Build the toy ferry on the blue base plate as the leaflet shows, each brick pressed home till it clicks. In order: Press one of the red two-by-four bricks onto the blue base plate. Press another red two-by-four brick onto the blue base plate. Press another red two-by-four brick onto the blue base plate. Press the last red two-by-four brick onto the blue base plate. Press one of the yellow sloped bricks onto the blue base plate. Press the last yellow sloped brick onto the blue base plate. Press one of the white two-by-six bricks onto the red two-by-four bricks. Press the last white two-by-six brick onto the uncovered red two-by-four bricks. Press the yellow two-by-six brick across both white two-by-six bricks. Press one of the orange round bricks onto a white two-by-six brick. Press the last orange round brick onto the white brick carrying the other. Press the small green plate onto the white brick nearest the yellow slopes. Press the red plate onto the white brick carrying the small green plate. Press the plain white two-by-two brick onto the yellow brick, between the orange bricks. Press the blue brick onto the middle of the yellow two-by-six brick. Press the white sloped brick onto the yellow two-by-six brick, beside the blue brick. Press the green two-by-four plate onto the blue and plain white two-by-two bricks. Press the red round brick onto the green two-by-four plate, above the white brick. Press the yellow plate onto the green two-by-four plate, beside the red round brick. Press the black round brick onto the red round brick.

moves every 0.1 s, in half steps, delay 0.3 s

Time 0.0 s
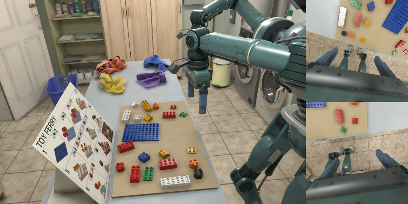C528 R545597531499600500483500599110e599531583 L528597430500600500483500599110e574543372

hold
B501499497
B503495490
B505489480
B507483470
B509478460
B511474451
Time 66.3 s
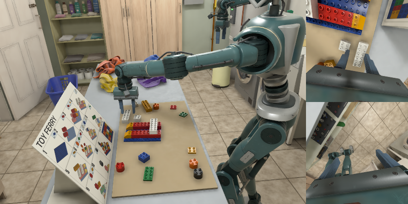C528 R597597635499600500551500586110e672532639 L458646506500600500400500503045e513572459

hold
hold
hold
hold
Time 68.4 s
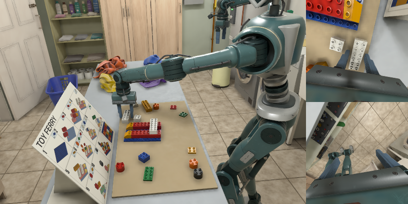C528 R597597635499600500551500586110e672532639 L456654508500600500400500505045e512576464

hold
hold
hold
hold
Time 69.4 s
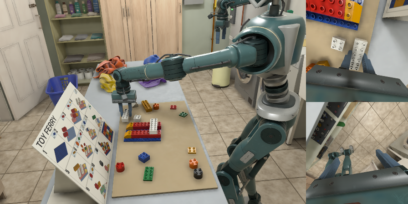C528 R597597635499600500551500586110e672532639 L456650507500600500400500504031e512574463

L551484404500498497500
L549490408501498499500
L543492422
L533494441
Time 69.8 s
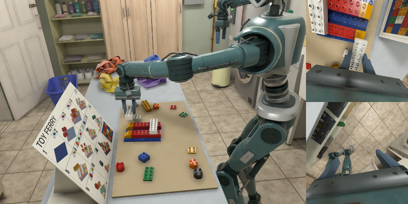C528 R597597635499600500551500586110e672532639 L463641496500600500400500504031e518569445

L519496464
L508498485
hold
hold
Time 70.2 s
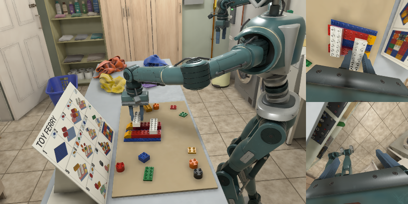C528 R597597635499600500551500586110e672532639 L473639477500600501400500503031e528568428

L500518500496500504500
L503536500493500507500e494502505
L504538502494500505500e494500505
L500526500
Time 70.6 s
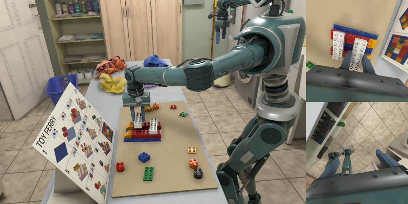C528 R597597635499600500551500586110e672532639 L474639475500600500400500503031e529568427

L497514497
L495508494
L495508494502500496500
L496510496505500493500
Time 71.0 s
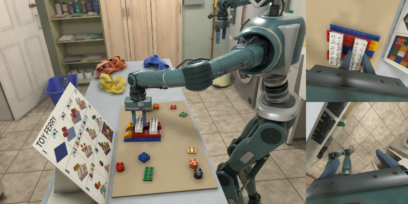C528 R597597635499600500551500586110e672532639 L475645475497600496400497503031e528569428

L497520497
L497530497501500499500
L497534497
hold
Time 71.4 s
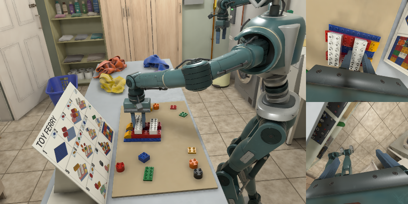C528 R598597635499600500551500586110e672532639 L474646474500600499400500503031e528569428

L497516497
L497504497
L499500499
hold
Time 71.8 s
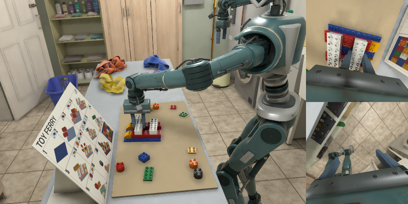C528 R598597635499600500551500586110e672532639 L474647474500600500400500503031e528569429

hold
hold
L499500499499500499514
hold
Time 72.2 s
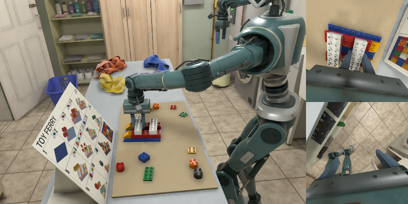C528 R597597635499600500551500586110e672532639 L474647474500600500400500503031e528569428

hold
hold
L501496501
L501478501
